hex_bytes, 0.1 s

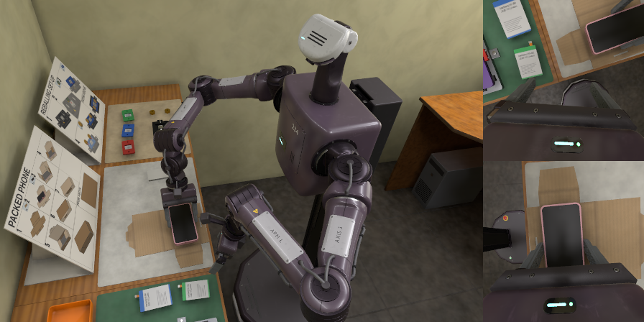R -154 981 767, 10 93 -35, -96 0 -28, 78. L -28 930 611, -34 94 6, 15 0 99, 110. Base. Camera 1006, 3 67 74, 100 -5 0

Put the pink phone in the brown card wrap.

7FA800823800800800593800800800800800800000800800800
